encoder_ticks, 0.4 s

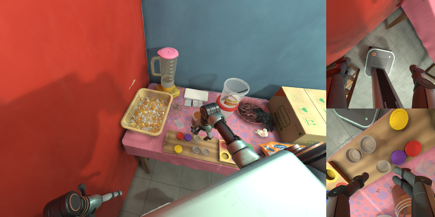R joints 2 23 85 22 -88 -27, 422 -384 86, -1 0 -100, 90 43 -1, 52, tips 0 -35 146, 12 35 147, -12 34 147. L joints -29 -5 124 6 -92 98, 273 179 130, 6 -19 -98, 17 -97 19, 126, tips 0 75 145, 12 -74 147, -12 -74 147. Torso joints 858. Base. Camera 122 -29 863, 57 -23 -79, -37 -93 0
2067,2306,3020,2304,1050,1740,52,0,-35,146,12,35,147,-12,34,147,1717,1991,3459,2122,1005,3163,126,0,75,145,12,-74,147,-12,-74,147,858,0,0,2048

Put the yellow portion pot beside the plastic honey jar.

2075,2295,3015,2292,1048,1738,52,0,-35,146,12,34,147,-12,34,147,1717,1992,3458,2123,1004,3163,126,0,75,145,12,-74,147,-12,-74,147,858,0,0,2048
